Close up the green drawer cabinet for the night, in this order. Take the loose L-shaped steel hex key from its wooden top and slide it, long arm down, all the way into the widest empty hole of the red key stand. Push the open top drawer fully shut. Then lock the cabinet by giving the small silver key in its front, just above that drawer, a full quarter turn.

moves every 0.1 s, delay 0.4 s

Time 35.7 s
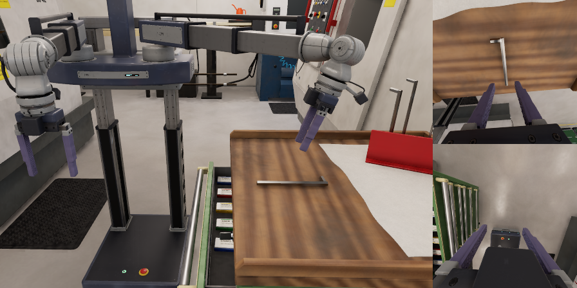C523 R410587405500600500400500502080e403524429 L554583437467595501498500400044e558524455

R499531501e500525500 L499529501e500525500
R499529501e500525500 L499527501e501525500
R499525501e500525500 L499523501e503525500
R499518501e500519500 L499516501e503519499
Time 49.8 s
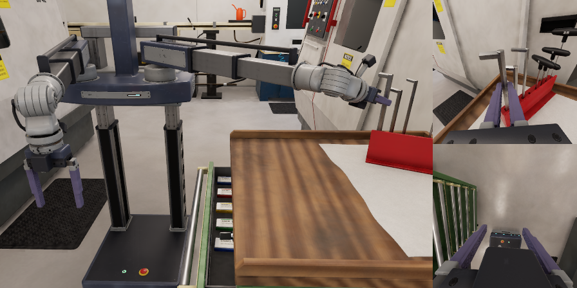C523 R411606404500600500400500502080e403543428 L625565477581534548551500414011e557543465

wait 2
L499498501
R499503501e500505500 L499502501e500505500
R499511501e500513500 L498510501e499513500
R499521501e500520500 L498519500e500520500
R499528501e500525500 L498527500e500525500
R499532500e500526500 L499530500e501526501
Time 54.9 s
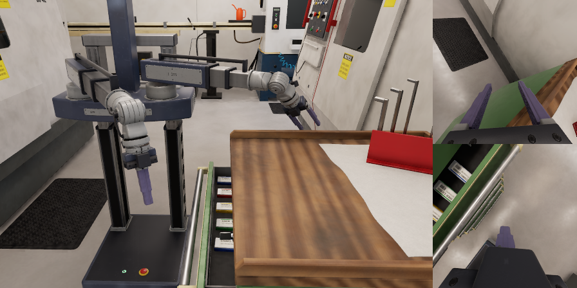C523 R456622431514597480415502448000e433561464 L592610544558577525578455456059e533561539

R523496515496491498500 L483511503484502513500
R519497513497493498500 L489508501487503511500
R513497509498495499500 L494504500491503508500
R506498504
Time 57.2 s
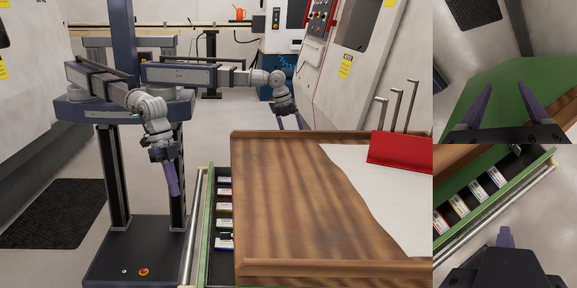C523 R472624442523594475427499431000e442564477 L579624550533594492589466470059e534564561

R499529500e500525501 L499528500e501525501
R499525500e498526503 L499525500e498526501
R499518500e498520503 L499517500e497520502
hold
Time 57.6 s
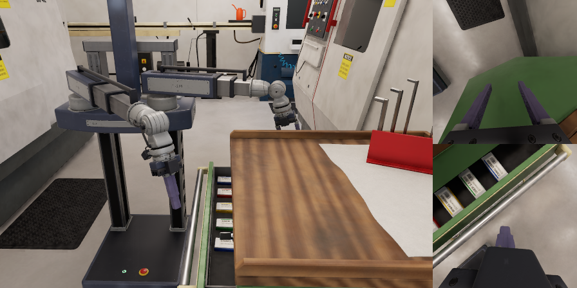C523 R472634441522595476427499431000e443574476 L579635549532595492590468470059e535574561

R499500500
hold
hold
hold
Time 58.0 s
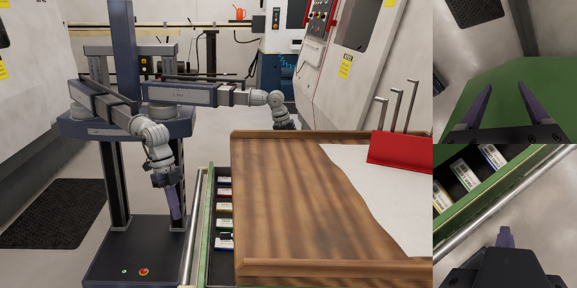C523 R472643442523594475427499431000e442583477 L579643549533594492589466470059e534583561

R505499500
R511499500 L499499500
R515499500
R515499500
R514499499
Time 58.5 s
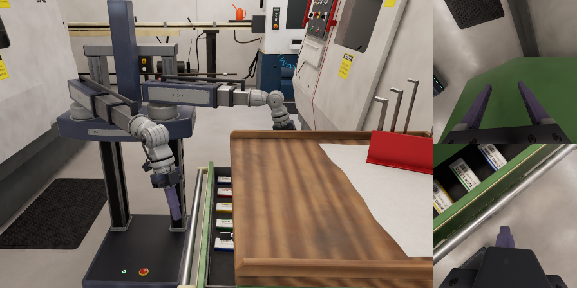C523 R472643442523594475427499431000e442584477 L579643549533594492589466470059e534584561

R514499499
R517499499
R523499500
R529499500
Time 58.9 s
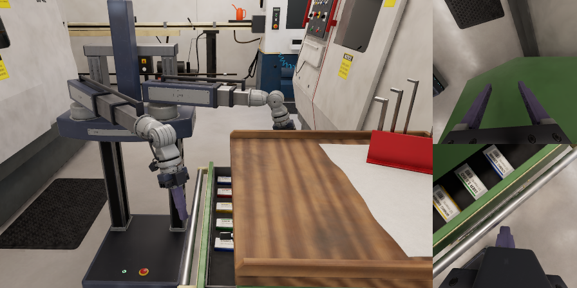C523 R478643442523594475427499431000e447584477 L579643549533594492589466470059e534584561

R530499500
R529499500500499499500
R527499500
R522499500
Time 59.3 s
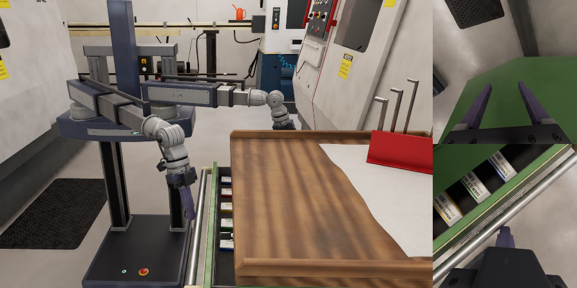C523 R484643441522594475427499431000e453584476 L579643549533594492589466470059e534584561

R516499500
R511499500
R509499500
R508499500
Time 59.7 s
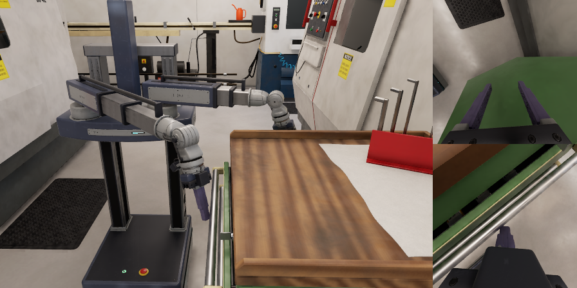C523 R494643441523594475428499431000e462584475 L579643550533594492589466470059e534584561

R507499500
hold
hold
hold
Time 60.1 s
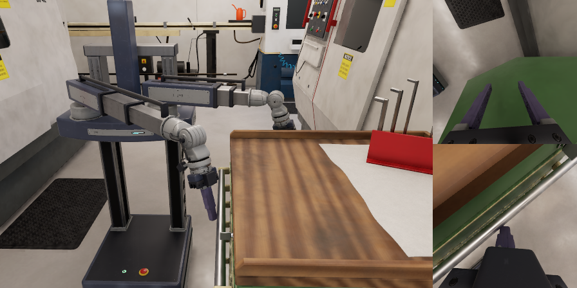C523 R499643441523594475428499431000e466584475 L579643550533594492589466470059e534584561

R492498498499500498500
R482497496499499497500
R479493490497495492500
R486488484496492487500
R494483481495490483500
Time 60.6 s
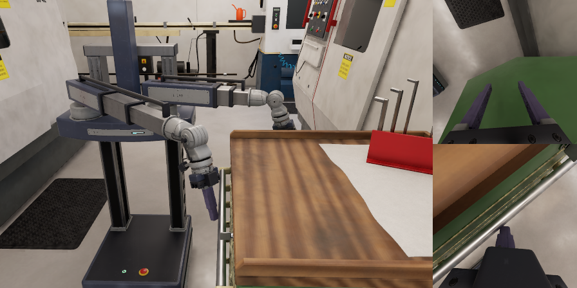C523 R499643441522594475428499431000e468584475 L579643549533594492589466470059e534584561

R498480482494490482530
R499477483493490482500
R499475482493491482500
R499474480493490483500
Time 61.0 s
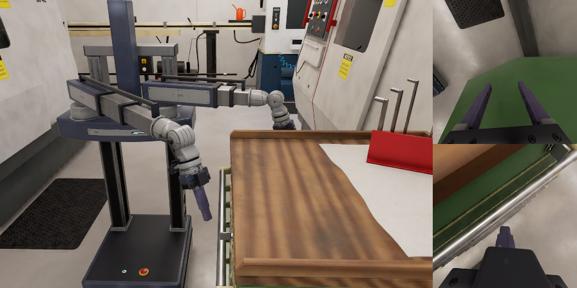C523 R494641438532591473432503427000e457584473 L579643550533594492589466470059e534584561

R499472478493490483500
R499471477494489483500
R500470476494489483500
R501469476494488483500
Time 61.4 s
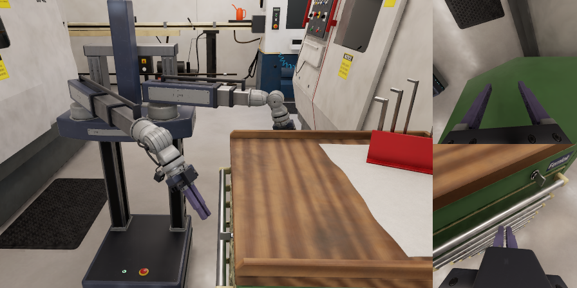C523 R494633431555579472443511418009e444584469 L579643550533594492589466470059e534584561

R503468477494488484500
R504466479493488483500
R504464480493489483500
R504463482493490483500
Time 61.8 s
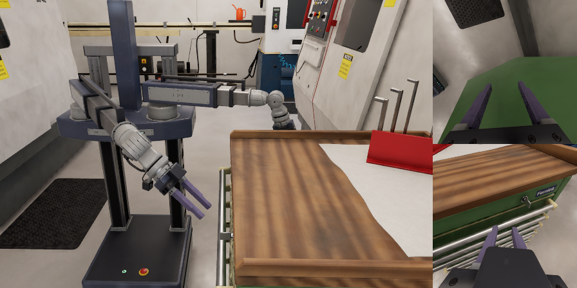C523 R494623423574563476458515410030e434584459 L579643549533594492589466470059e534584561

R504462483493490483500
R503461484493491482500
R502459484492492482500
R501457484491493481500
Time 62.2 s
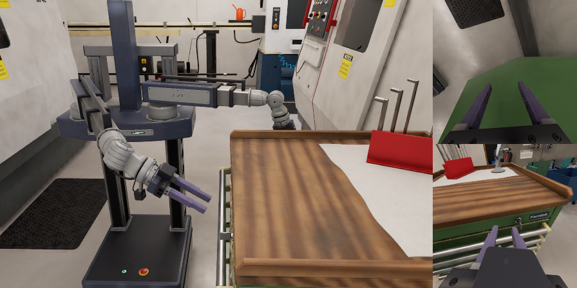C523 R495611414588544484475514404030e428584447 L579643549533594492589466470059e534584561

R500458484491494481500
R498465487493495484500
R498475492495497489500
R498486497
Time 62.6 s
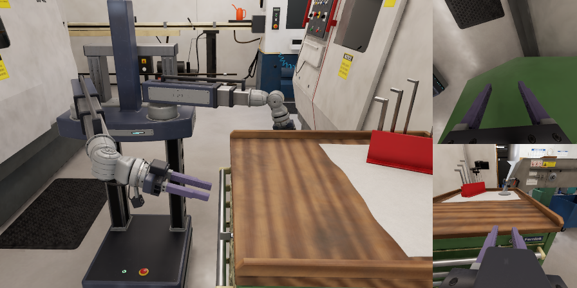C523 R497598408597522492489509401030e426584436 L579643549533594492589466470059e534584561

R499493499
R499497500500500499500
hold
hold
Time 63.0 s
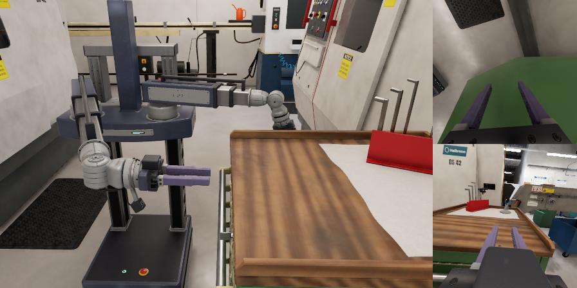C523 R497585403600502497497500400030e425584428 L579643549533594492589466470059e534584561

R499500500 L499500500
R499505500e500506500 L499504500e500506501
R499511500e500513500 L499511500e500513501
R498519500e500519500 L499518500e501519501
R498525500e500523500 L499525500e502523500
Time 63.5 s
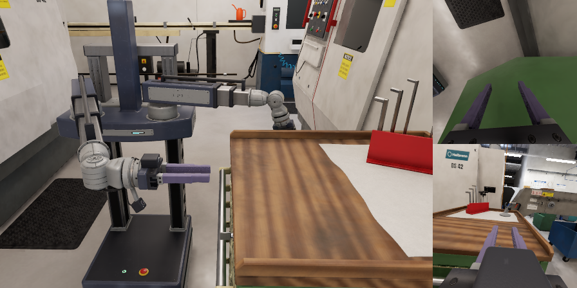C523 R497584403600499497497499400030e425584428 L579643549533594492589466470059e534584561

R498531500e500526500 L499531500e504526500
R499530500e500526500 L499531500e504526500
R499529500e500526500 L499530500e503526500
R499526500e500525500 L499529500e501525501
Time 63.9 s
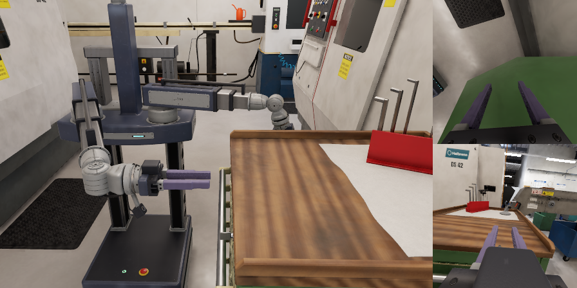C523 R497589403600500497497499400030e425588428 L579648549533594492589466470059e534588561

R499527501e500525500 L499529500e501525500
R499526500e500525500 L499529500e501525501
R499527500e500525500 L499529500e501525501
R499527500e500526500 L499529500e501526501
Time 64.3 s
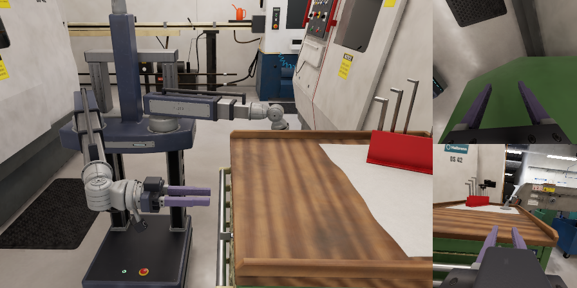C523 R497600403600501497497499400030e425598427 L579658549532595492590467470059e535598561

R498528500e500525500 L499530500e501525500
R499527500e500525500 L499529500e501525501
R499526500e500525500 L499529500e500525501
R499524500e500526500 L499527500e499526501
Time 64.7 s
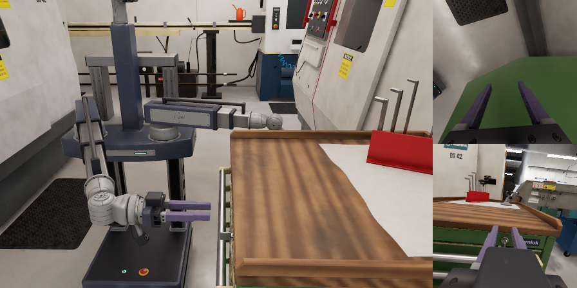C523 R497610403600501497497499400030e425608427 L579668549532594492590467470059e535608561

R499520501e500525500 L499522500e497525502
R498513501e500517500 L499515501e497517502
hold
hold
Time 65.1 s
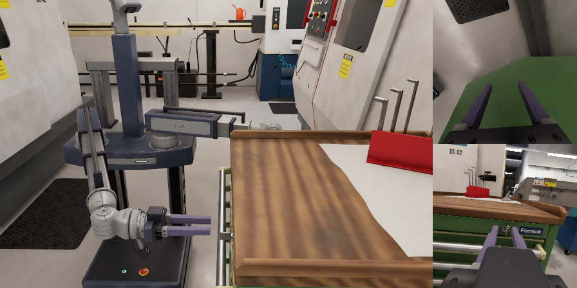C523 R497620403600501497497499400030e425618427 L579678549532594492590467470059e535618561

R499498500
hold
hold
R505499499
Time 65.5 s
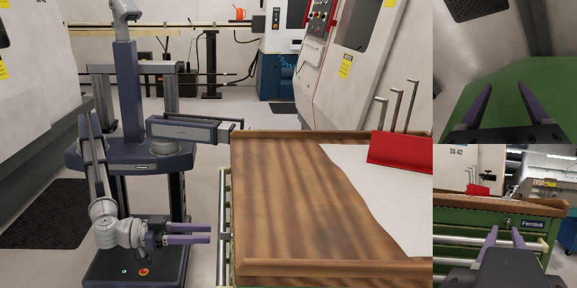C523 R497625403600499497497499400030e424625428 L579684550533594492589466470059e534625561

R512499498
R520500496
R523500496501500500500
R520500497
R515499498
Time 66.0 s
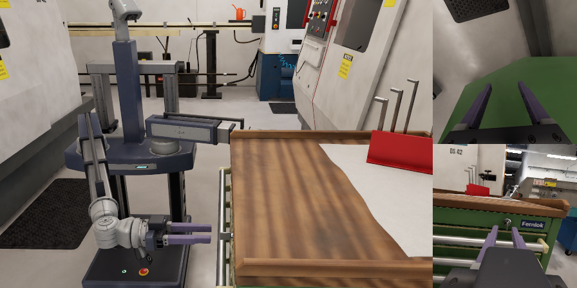C523 R498624403600499497497499400030e425625428 L579684550533594492589466470059e534625561

R507499499500500500500
hold
hold
R499499500500500500470
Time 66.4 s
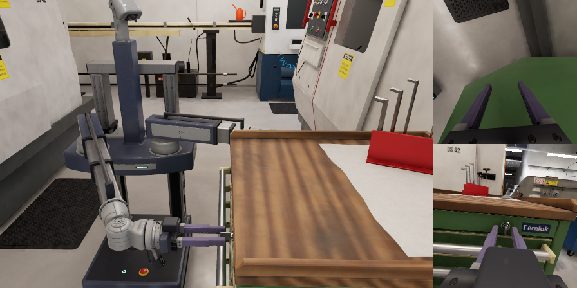C523 R506625401600500497497500400030e432625426 L579684550533594492589466470059e534625561

hold
hold
hold
hold
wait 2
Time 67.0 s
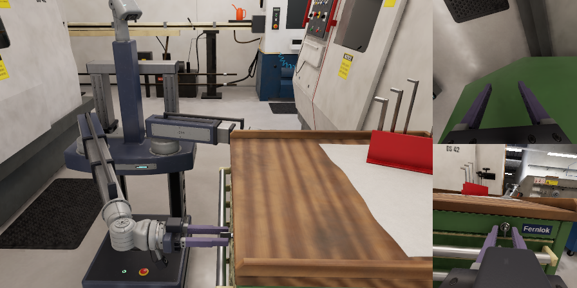C523 R508625401600500497497500400030e434625425 L579684550533594492589466470059e534625561

hold
hold
hold
R499499501511500500500
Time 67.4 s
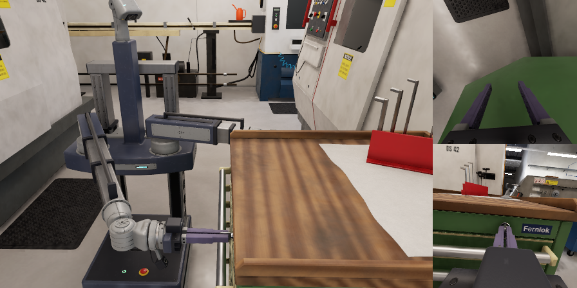C523 R508625401600500497497500400004e434625425 L579684550533594492589466470059e534625561

R499499501525500499500
R499499501542500499500
R499499500553500499500
R499499500560500498500
R499499500561500498500
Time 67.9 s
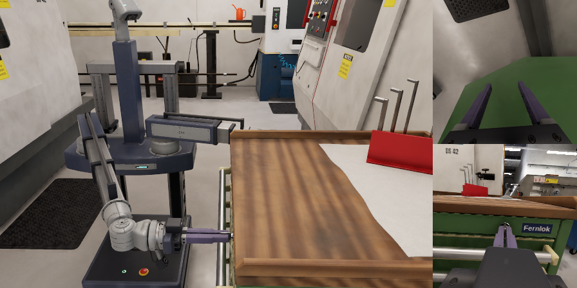C523 R508625401600500498498508400004e434625425 L579684550533594492589466470059e534625561

R499499500557500498500
R499499500552500499500
R499499500541500499500
R499499500532501499500
